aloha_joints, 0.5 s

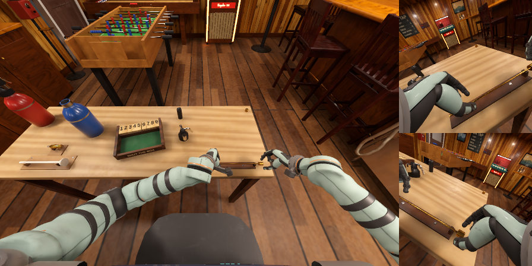R joints -8 55 -5 127 66 -59 54, 374 -277 52, -1 42 -91, 100 1 0, 16, tips 12 19 104, 13 60 106, 6 37 63. L joints 34 13 -58 114 31 -99 113, 379 -84 50, 0 -42 -91, -100 -1 0, 9, tips 13 -24 104, 13 -55 105, 5 -36 62. Torso joints 244. Base. Head 0 46. Camera 135 -2 582, 60 0 -80, 0 -100 0
[0.600, 0.226, -1.009, 1.983, 0.534, -1.726, 1.969, 0.11, 0.013, -0.024, 0.104, 0.013, -0.055, 0.105, 0.005, -0.036, 0.062, -0.139, 0.965, -0.092, 2.221, 1.150, -1.033, 0.949, 0.20, 0.012, 0.019, 0.104, 0.013, 0.060, 0.106, 0.006, 0.037, 0.063, 0.244, 0.000, 0.000, 0.000, -0.001, 0.800]

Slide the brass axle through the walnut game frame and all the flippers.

[0.606, 0.260, -1.061, 1.926, 0.470, -1.603, 1.969, 0.12, 0.013, -0.024, 0.104, 0.013, -0.055, 0.105, 0.005, -0.037, 0.062, -0.105, 0.919, -0.144, 2.138, 1.114, -0.992, 0.887, 0.20, 0.012, 0.020, 0.104, 0.013, 0.059, 0.106, 0.006, 0.037, 0.062, 0.244, 0.000, 0.000, 0.000, -0.003, 0.802]
